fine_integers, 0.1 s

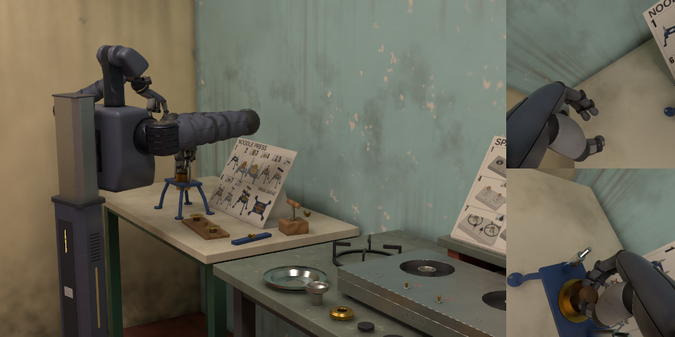R 412 66 927, 0 0 -100, 92 39 0, 18, tips 15 30 124, 24 62 125, 6 64 125, -10 43 56, -22 41 51. L 480 280 1094, 0 0 -100, -98 18 0, 31, tips 15 -24 124, 24 -70 126, 6 -70 125, -10 -40 66, -21 -39 59. Base. Camera -1532 -2046 1482, 73 66 -19, 67 -75 -1
41180,6606,92659,-17311,-26199,-6,1759,1470,3047,12387,2356,6193,12472,557,6418,12494,-989,4297,5573,-2193,4147,5073,47973,28030,109354,20164,-24069,-35,3071,1517,-2400,12437,2378,-6950,12565,594,-6992,12536,-984,-4008,6563,-2141,-3925,5935,0,0,0

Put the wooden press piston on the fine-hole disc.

41201,6611,92577,-17308,-26189,15,457,1471,3034,12392,2355,6296,12523,557,6469,12494,-1001,4321,5565,-2162,4146,5066,47998,28044,109346,20164,-24067,-37,3022,1528,-2402,12442,2376,-6871,12518,596,-6988,12540,-988,-4020,6626,-2132,-3908,5972,0,0,3
